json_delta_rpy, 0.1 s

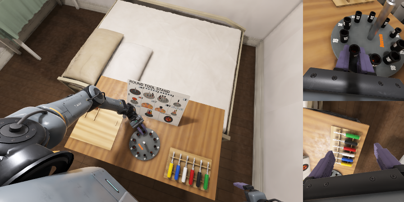R 300 -400 318, 0 0 -100, -71 -71 0, 94. L 279 165 33, -19 -82 -53, -97 23 0, 23. Base. Camera 204 34 1014, 29 22 -93, 61 -79 0

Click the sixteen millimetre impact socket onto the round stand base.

{"left": {"grip": 0.37}}
